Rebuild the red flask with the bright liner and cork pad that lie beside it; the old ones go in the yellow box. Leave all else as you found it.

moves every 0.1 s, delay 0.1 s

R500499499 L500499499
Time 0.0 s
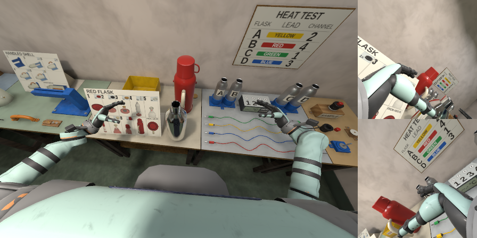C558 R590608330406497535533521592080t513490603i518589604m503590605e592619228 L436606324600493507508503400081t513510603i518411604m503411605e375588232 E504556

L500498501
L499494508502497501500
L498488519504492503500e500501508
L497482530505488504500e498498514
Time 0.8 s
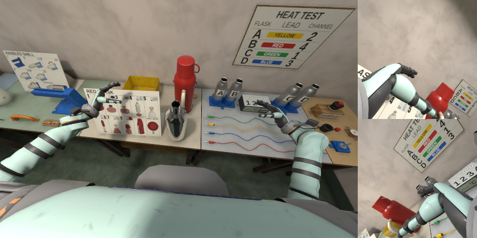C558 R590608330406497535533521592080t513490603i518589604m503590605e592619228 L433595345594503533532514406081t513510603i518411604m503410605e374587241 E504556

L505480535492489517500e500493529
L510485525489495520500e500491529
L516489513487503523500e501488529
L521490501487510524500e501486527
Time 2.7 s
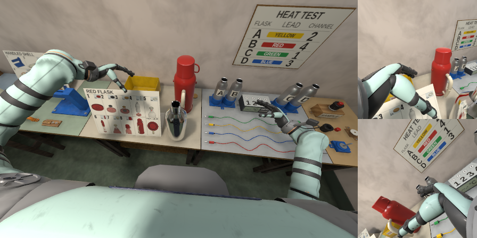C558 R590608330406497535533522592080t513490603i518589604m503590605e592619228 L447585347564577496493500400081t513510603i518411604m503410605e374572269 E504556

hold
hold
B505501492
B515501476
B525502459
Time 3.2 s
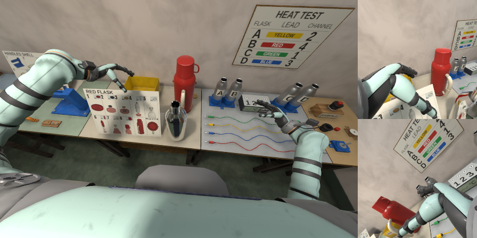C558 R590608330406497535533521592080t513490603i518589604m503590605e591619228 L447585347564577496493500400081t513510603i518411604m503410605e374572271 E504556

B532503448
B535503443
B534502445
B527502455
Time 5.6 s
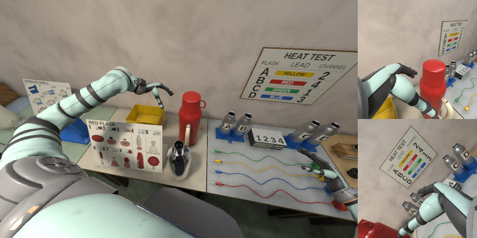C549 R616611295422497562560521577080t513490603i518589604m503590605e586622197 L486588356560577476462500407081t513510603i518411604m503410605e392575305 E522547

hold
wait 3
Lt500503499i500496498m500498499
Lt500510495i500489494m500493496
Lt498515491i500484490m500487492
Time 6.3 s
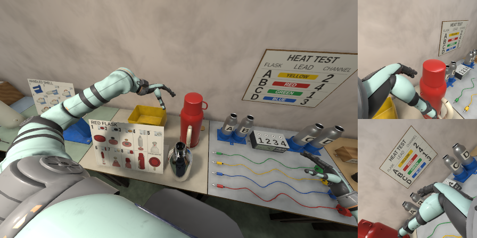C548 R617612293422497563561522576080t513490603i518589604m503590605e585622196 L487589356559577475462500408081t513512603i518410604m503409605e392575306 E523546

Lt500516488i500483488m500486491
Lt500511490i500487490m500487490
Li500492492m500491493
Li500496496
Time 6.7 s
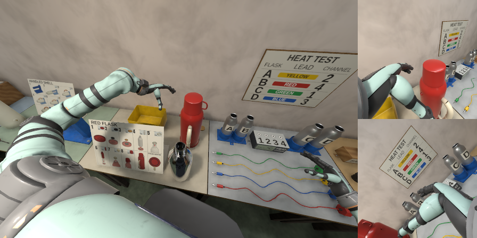C548 R617612293422497563561522576080t513490603i518589604m503590605e585622196 L487589356559577475462500408081t512529591i518392593m503393594e392575306 E523546

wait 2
Rt500497499i500504498m500501499
Rt500490495i500511494m500507496
Rt500484490i500517489m500515491
Rt500484488i500518487m500515490
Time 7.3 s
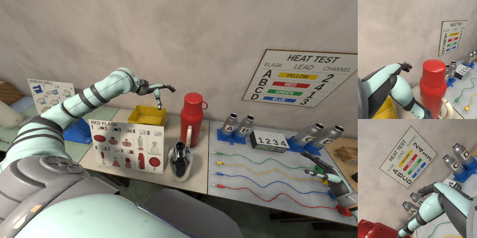C548 R617612293422497563561522576080t513488603i518590604m503590605e585622196 L487589356559577475462500408081t512531589i518390590m503390591e392575306 E523546

Rt499489490i500515488m500514489
Ri500507492m500508493
Rt500497498i500502497
Rt501499499
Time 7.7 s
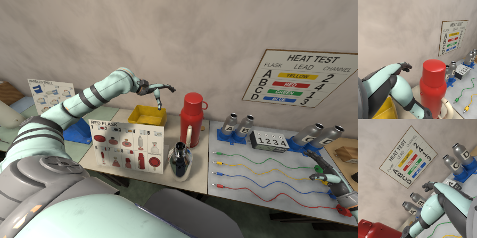C548 R617612293422497563561522576080t512470590i518610590m503609592e585622196 L487589356559577475462500408081t512531589i518390590m503390591e392575306 E523546

R499498501500499499500t501502502i500497503m500498502 L500499500500500499500
R494496509500496495500t500504504i500495504m500495504 L502504504499498496500
R488494518500492491500t500504504i500495504m500496504 L504510508499495492500
R485493524500489488500t500503503i500495504m500496504 L507516513499493488500
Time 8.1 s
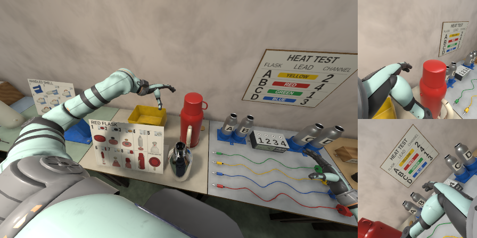C548 R615611295421499561560520578080t513471591i518607592m503608593e587622198 L488589357562575475463500407081t512531589i518390590m503390591e393577306 E523546

R483492526500488487500t500502502i500496503m500496504 L509520517498493485500
R483491525500488486500t500502501 L509522518499492484500
R483490524500489486500t500502501 L509521517499492485500
R483488524500489487500i500497502m500498501e513492527 L507516513500493488500
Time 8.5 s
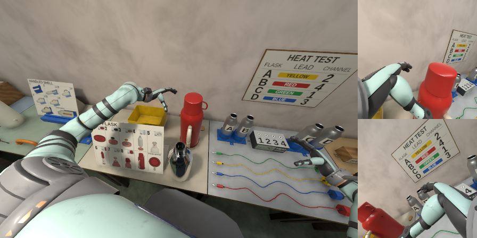C548 R609609305413513548549510586080t513474594i518602596m503604597e594619207 L491597363576562480471503404081t512531589i518390590m503390591e398592301 E523546

R483488524500489486500t500512506i500490505m500494502 L505512509501494491500
R482487523501489486500t500502501i500499500m500499500 L503506505500497494500
R482486523501489486500t500499499i500503498m500502499 L500501501500499498500
R481485523501489486500 L499499499
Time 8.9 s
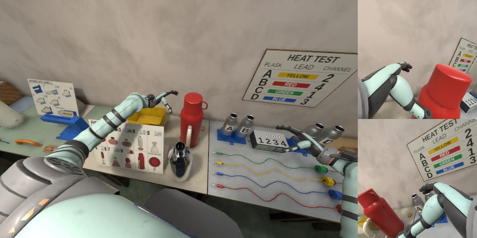C548 R601605316411532532534501594080t513480598i518596599m503599599e600615220 L495603369587548487481507402081t512531589i518390590m503390591e404600298 E523546

R481484523501489486500i500503499
R480483523501489486500
R479482522501490486500e504483533
R477481522502490486500e501482534
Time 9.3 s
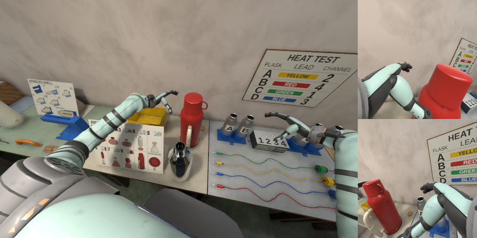C548 R591599327416553515514494599080t512478596i518602597m503602598e605607233 L495604369587547487482507402081t512531589i518390590m503390591e404601298 E523546

R476480522502490486500e500480534
R474479521502490485500
R472479521503490485500
R471480521503491485500
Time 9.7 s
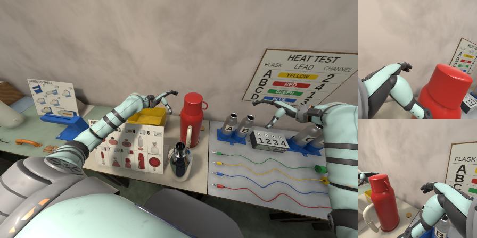C548 R581592337429570504496490599080t512478596i518602597m503602598e605598248 L495604369587547487482507402081t512531589i518390590m503390591e403601298 E523546

R469480520503491485500
R467481518503491486500
R466483517504492485500
R465485516505492485500e480482527
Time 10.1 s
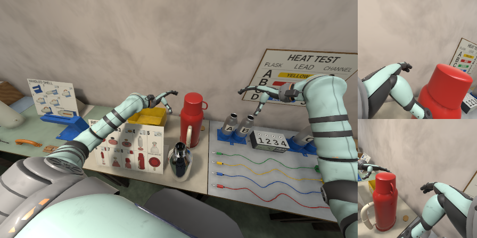C548 R568584347446584498479489597080t512478596i518602597m503602598e602587262 L495604369587547487482507402081t512531589i518390590m503390591e403601298 E523546

R465486514505492485500
R465489513505492485500
R466492511506492485500
R467494510507493485500
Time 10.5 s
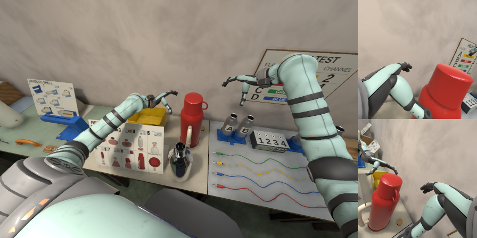C548 R553579354468595499464489593080t512478596i518602597m503602598e593579273 L495604369587547487482507402081t512531589i518390590m503390591e404601298 E523546

R468495509507493486500
R470497507507493486500
R472498506507493485500
R473499505507493486500
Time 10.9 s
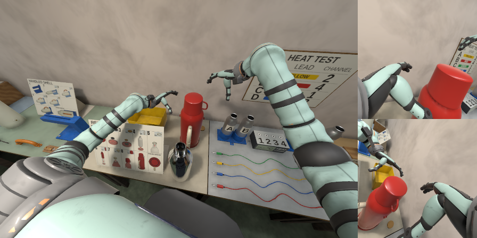C549 R539578359491599506451490587080t512478596i518602597m503602598e584573280 L495604369587547487482507402081t512531589i518390590m503390591e404601297 E523546

R474500505508492486500e487486508
R476500504508492486500e492482507
R478500503508493486500e491483507
R479500503508493486500e487489506
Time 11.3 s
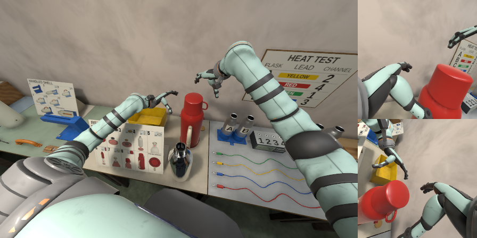C548 R529579362509598516441493580080t512478596i518602597m503602598e578567284 L495604369587547487482507402081t512531589i518390590m503390591e404601297 E523546

R480500503508493486500
R481500502508493488500
R485499501507494490500
R492499500504496494500
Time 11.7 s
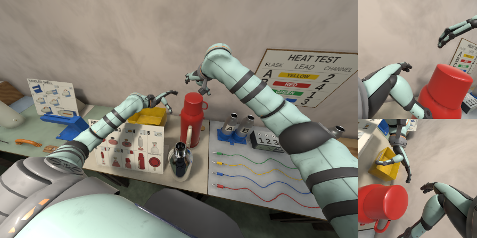C549 R519579365529591531430498572080t512478596i518602597m503602598e572563286 L495604369587547487482507402081t512531589i518390590m503390591e404601298 E523546

R498499499501499498500
R501498498
R501498498500500500500
hold
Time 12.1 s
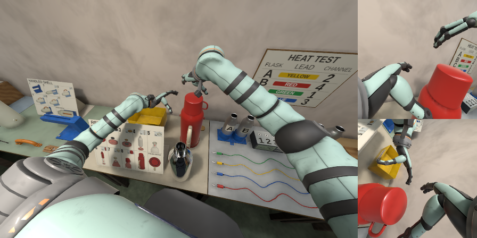C549 R517579366534588534428500570080t512478596i518602597m503602598e570562287 L495604369587547487482507402081t512531589i518390590m503390591e404601298 E523546

hold
R501498497
R501497496
hold
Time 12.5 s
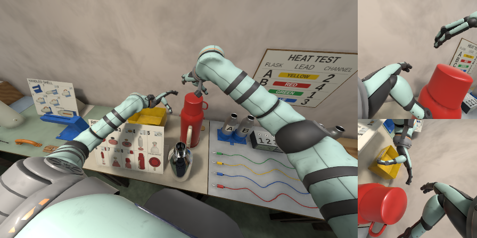C549 R517579365534588535428500569080t512478596i518602597m503602598e571562287 L495604369587547487482507402081t512531589i518390590m503390591e404601298 E523546

hold
R500509497 L514502496
R499519496 L528506493
R500523497 L534509492e526517502
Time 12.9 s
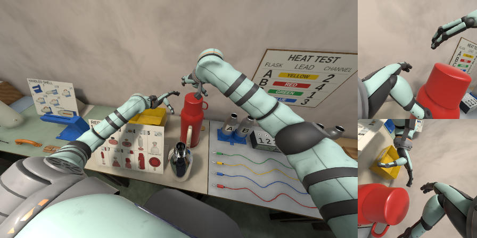C549 R517582365534588534428500569080t512478596i518602597m503602598e571563287 L499605368587547487482507402081t512531589i518390590m503390591e406601298 E523546

R500523497 L533512492
R500518497 L528516493
R500511498 L522517494
R500508498 L514515495
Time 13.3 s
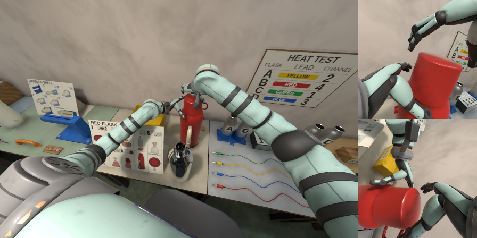C548 R516592364533588535428500569080t512478596i518602597m503602598e571569285 L512612365587547487481507402081t512531589i518390590m503390591e416609298 E523546

R500506498 L508512497
R501503499 L504506498
R501500499 Lt501501500
hold
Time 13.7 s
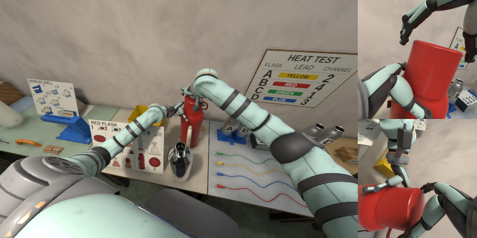C548 R517595364534588535428500569080t512478596i518602597m503602598e571571285 L515616365587547487482507402081t513531589i518390590m503390591e420612297 E523546

L501499499
hold
Lt498500500
hold
R502498498 Lt498499500
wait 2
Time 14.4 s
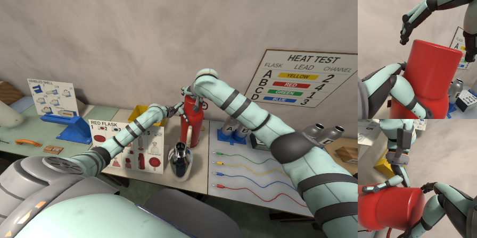C548 R517594364534588535428500569080t512478596i518602597m503602598e571571285 L515617365587547487482507402081t512531589i518390590m503390591e420612297 E523546

Lt499500500
Lt499500500
Rt501504503i500494504m500495503 Lt500500501i500507505m500505504
Rt501505504
Rt500504503i500493504m500495503 Li500506505m500505504
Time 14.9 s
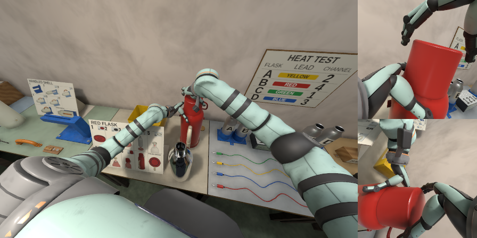C548 R517594364534588534428500569080t513479597i518599599m503600599e571571285 L515617365587547487482507402081t513531589i518393593m503392593e420612297 E523546

Ri500493504m500495503 Li500505504m500505504
Rt500502501i500494504m500495503 Li500505504m500505504
Ri500494503m500495503 Lt500500499i500507504m500505503
Rt500502501i500498501m500495503 Li500507504m500501500
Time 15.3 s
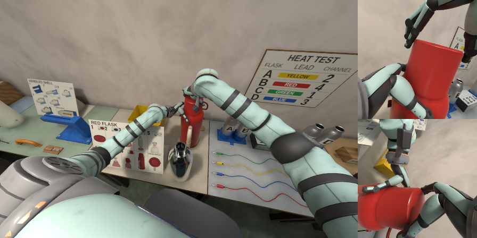C548 R517594364533588535428500569080t513483600i518593603m503594603e571571285 L515617365587547487482507402081t513531590i518400598m503398598e420612297 E523546

Rt500503502m500495502 Li500506504
Rt500505503m500495501 Lt499497502i500502501m500502501
Rm500495500 Lt499495504i500504501m500503502
R501499499t500501500i500499500m500495500
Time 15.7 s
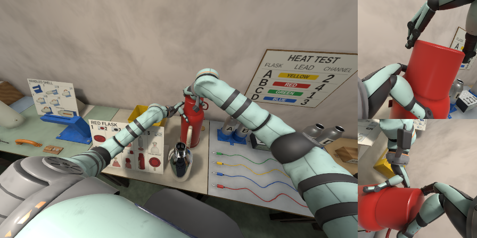C548 R517594364534588534428500569080t512485601i518593603m503588605e572571285 L515617365587547487482507402081t514531589i518403600m504399598e420612297 E523546

Rt501508502i500494502m500499500 Li500505502m500504502
Rt501516505i500489504m500497501
Rt500524505i500485504m500495501
R501498498t500525505i500485504m500493501
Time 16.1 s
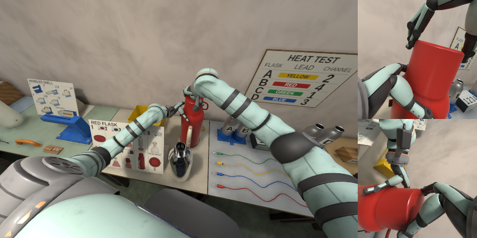C548 R517594364534588534428500570080t512486602i518590604m503586605e571571285 L515617365587547487482507402081t514528592i518404600m504399599e420612297 E523546

R501496499i500487503
R501493499t501522504
R501491499i499488503m500493500
R501489498
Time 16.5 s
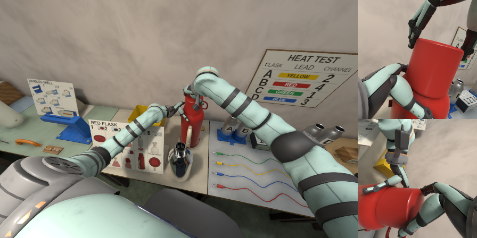C549 R517593364534588534428501570080t512489603i518587605m504586606e571570285 L515616365587547487482507402081t514528592i518404600m504399599e420612297 E523546

R500486498
R500487498
hold
hold
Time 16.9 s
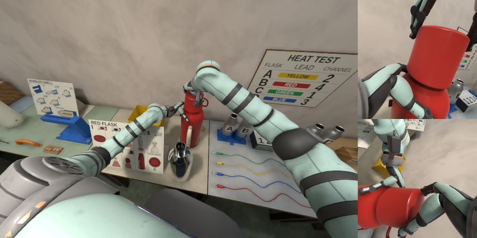C548 R517588364534588534428500569080t513490603i518588604m503586605e571568286 L515616365587547487482507402081t514528592i518404600m504399599e420612297 E523546

hold
R501482498
R501467498 Lt499499501i499505502m500504501
R500462498
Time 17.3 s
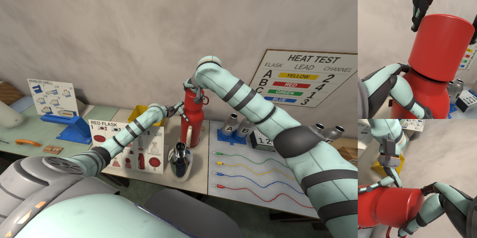C549 R517585364534588534428500569080t513490603i518588604m503586605e571566286 L515616365587547487482507402081t514528592i518404600m504399599e420612297 E523546

R502463497500499500500
R512470489500496500500e515485499
R524480481501492500500e532494493
R535492474500488500500
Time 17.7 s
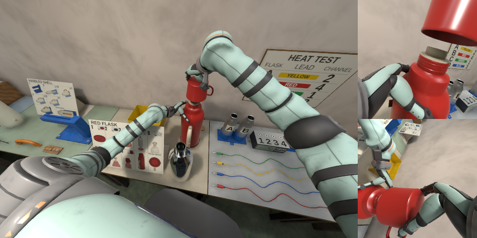C549 R520570361532588536425500566080t513490603i518588604m503586605e574557287 L515616365587547487482507402081t514528592i518404600m504400599e421612297 E523546

R541503471499486500500
R539518472499486500500
R534530474499486500500t500519503m500492501
R526538477499486500500
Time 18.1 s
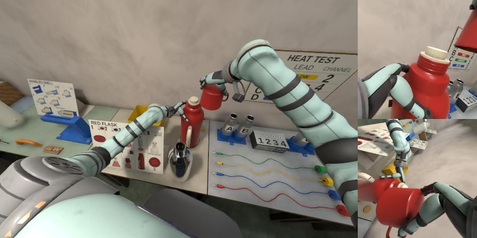C548 R534573352525587542414500551080t513490603i518588604m503586605e592565279 L515617365587547487482507402081t514528592i518404600m504400599e420612297 E523546

R519544480499486500500
R513547481500486500500
R509548481500485500500e506537475
R505548482499485500500e502535477
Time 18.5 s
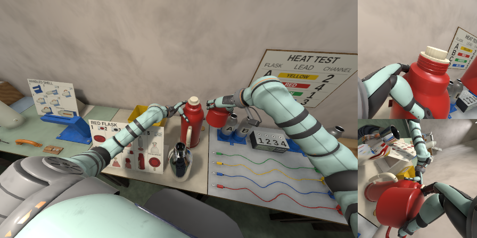C548 R543594342514587547404500529080t513490603i518588605m503586606e602580267 L515617365587547487482507402081t514528592i518404600m504400599e420612297 E523546

R502548483499485500500e499530479
R500548483500485500500e497527480
R498548483500485500500e495525481
R496547483499485500500e492523483
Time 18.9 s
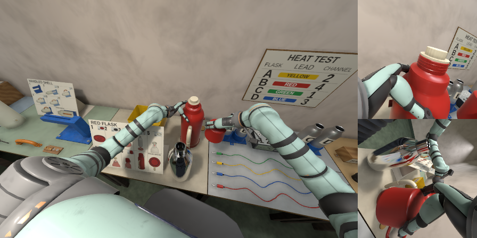C548 R543613336504587548400500508080t513490603i518588605m503586606e602594256 L515616365587547487482507402081t513528592i518404600m504400599e420612297 E523546

R495546483500485500500
R493547482500484499500
R492547482500484499500
R492545482500484500500
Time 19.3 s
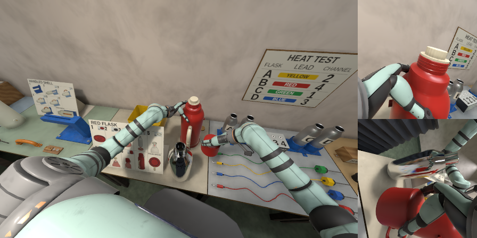C548 R540638328491588547402500481080t513490603i518588605m503586606e598604249 L515616365587547487482507402081t513528592i518404600m504400599e420612297 E523546

R491545481500484500500
R490545482500484500500
R490542483500485500500t499519504i499489503m501492501
R493532487500488500500
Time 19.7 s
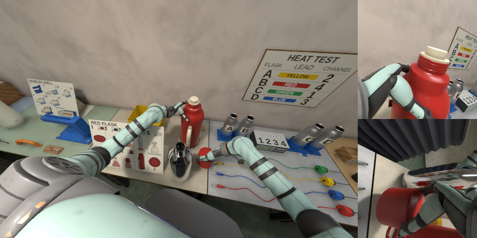C548 R535659320479588543409499458080t513490603i518588605m503586606e592610246 L515616365587547487482507402081t513528592i518404600m504400599e420612297 E523546

R495522491500492499500
R498515495
R500510498
R500504499500500500500 Lt499500500i499505502m500504502
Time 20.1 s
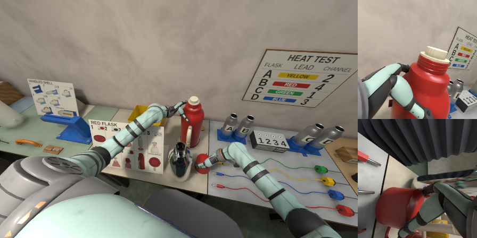C548 R533669317475588541414500449080t512488603i517588605m504585606e587613247 L515616365587547487482507402081t513528592i518404600m504400599e420612297 E523546

hold
hold
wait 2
R501499500
hold
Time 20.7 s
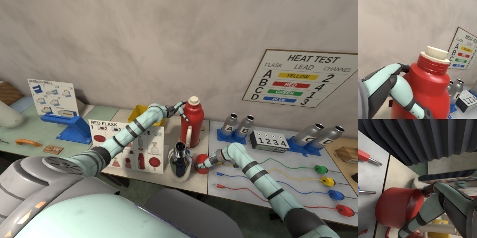C548 R533670317475588541414500449080t512488603i517588605m504585606e586613247 L515616365587547487482508402081t514528592i518405601m504400600e420612297 E523546

hold
Rt501521504m500493500
hold
Rt501515503i500492502m500495500
R500498499t500505502i500497501m500498501
R500497499t499499500i500501500m500501500
R500497499t499500500m500502500
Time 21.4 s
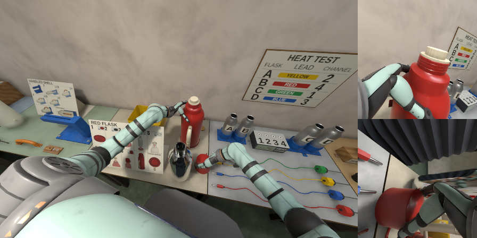C548 R533670317475588541414500449080t512487602i518588605m504584606e586613247 L515616365587547487482507402081t513528592i518405601m504400600e420612297 E523546

R500495499t500500499i500502499m500503500
R500486499t500499499i500503498m500503499
R501476499t501497498i500507496m500508497
R502468499500501500500t501493495i500513492m500513492
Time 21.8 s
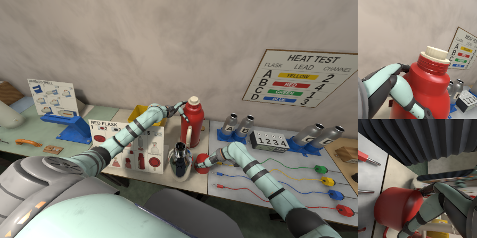C548 R533667317475588541414500449080t511484600i518589604m504588606e587612247 L515616365587547487482507402081t513528592i518405601m504400600e420612297 E523546

R504461500500503500500m500512493
R508456505500507501500t500495497
R511453508500510501500t500498499
R510451510500511500500t499499499e515485505
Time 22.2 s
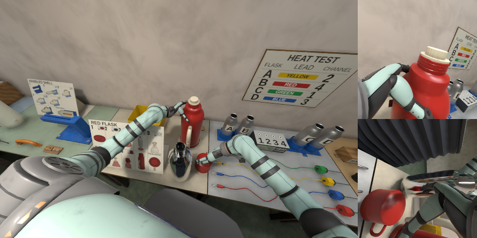C548 R535651318478588543411500454080t512477597i518600597m503601599e595608247 L515616365587547487482508402081t513528592i518405601m504400600e420612297 E523546

R508451512500511500500t501500499m500501499
R506451515500511501500
R504451516500512501500
R499451517500511500500
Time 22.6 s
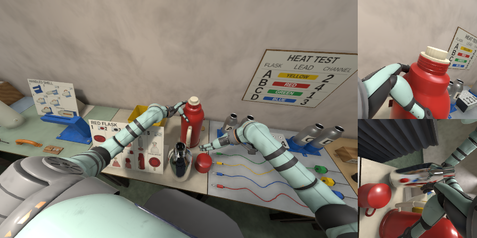C548 R539632323485588545405501468080t512477596i518602596m503602598e601600251 L515617365587547487482508402081t513528592i518405601m504400600e420612297 E523546

R496453519500511500500
R492454521500511500500
R488455522501511500500
R485458524501511501500
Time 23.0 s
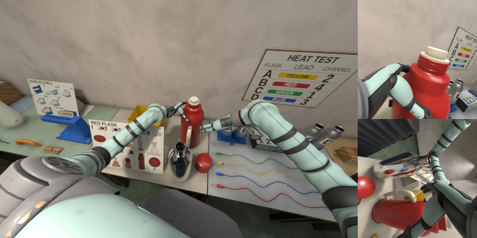C548 R539611332493588547401500485080t513477596i518602596m503602597e603588261 L515617365587547487482508402081t513528592i518405601m504400600e420612297 E523546

R482461526500511501500e481477528 Lt500499500m499504501
R478464529500511500500
R475468531501511500500
R473473533501511500500
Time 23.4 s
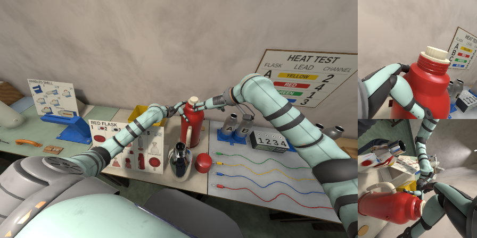C548 R530592346502588547400500505080t513477596i518602596m503602597e595577273 L515617365587547487482508402081t514529591i518405601m504400600e420612297 E523546

R473477533501511500500
R477483530501509500500
R484490524502507500500
R492495513502504500500
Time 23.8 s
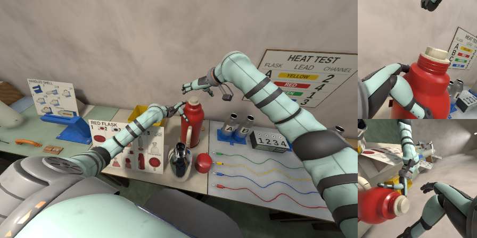C548 R519582361510588546402500520080t513477596i518602596m503602597e580565284 L515617365587547487482508402081t514530591i518405601m504400600e420612297 E523546

hold
hold
R501499498
hold
